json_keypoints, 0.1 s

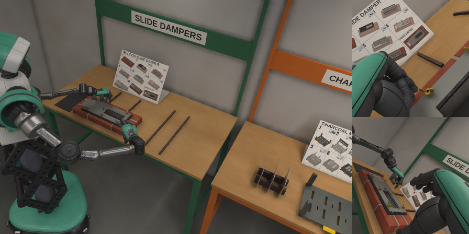R 475 -301 238, -1 65 -76, 0 76 65, 96, tips 15 -8 124, 21 102 125, 4 103 125, -13 103 121, -27 98 105. L 541 175 96, 34 -3 -94, -92 -19 -33, 0, tips 21 -44 80, 18 -48 125, 6 -44 75, -10 -40 66, -22 -39 59. Base. Camera 120 -1430 1397, 39 64 -66, 88 -46 8
{"right": {"points": [476.3, -378.7, 329.8, 474.8, -345.0, 200.9, 474.9, -256.9, 275.9], "thumb": [15.2, -8.1, 124.2], "index": [20.8, 102.3, 125.3], "middle": [4.4, 102.9, 125.2], "ring": [-12.5, 103.0, 121.2], "little": [-27.2, 98.3, 105.4]}, "left": {"points": [500.6, 178.2, 209.1, 532.2, 172.7, 93.1, 550.7, 176.5, 99.6], "thumb": [21.0, -43.8, 80.3], "index": [17.6, -47.7, 124.5], "middle": [6.0, -43.7, 74.6], "ring": [-9.5, -39.9, 66.1], "little": [-22.4, -39.1, 59.5]}, "base": [0.0, 0.0, 0.000]}

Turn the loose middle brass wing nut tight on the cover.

{"right": {"points": [476.2, -378.9, 329.8, 474.8, -345.2, 200.8, 474.8, -256.9, 276.0], "thumb": [15.2, -8.2, 124.1], "middle": [4.4, 103.5, 125.2], "ring": [-12.5, 103.7, 122.0], "little": [-28.0, 101.5, 103.3]}, "left": {"points": [500.4, 177.2, 209.4, 532.0, 172.0, 93.3, 550.4, 175.8, 99.9], "thumb": [21.0, -43.9, 80.1], "index": [17.7, -47.8, 124.5], "middle": [6.0, -43.7, 74.5], "ring": [-9.5, -39.9, 66.0], "little": [-22.4, -39.1, 59.4]}, "base": [0.0, 0.1, 0.000]}
